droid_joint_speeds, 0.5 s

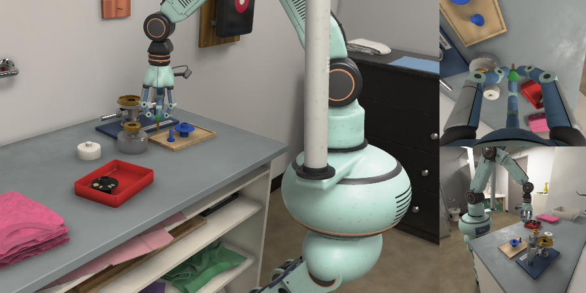R joints -27 21 108 -4 45 -100, 401 210 133, -1 1 -100, -63 77 1, 16, tips 0 -15 146, 14 8 146, -15 8 146. Torso joints 268. Base. Camera -522 1158 607, 55 -74 -39, -79 -61 7

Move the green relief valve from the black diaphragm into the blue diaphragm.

[0.50, -0.07, 0.05, 0.09, 0.00, -0.57, 0.99, 0.000, 0.000, 0.000, 0.000, 0.000, 0.000, 0.000, 0.000, 0.000, 0.000, 0.000, 0.000, 0.000]
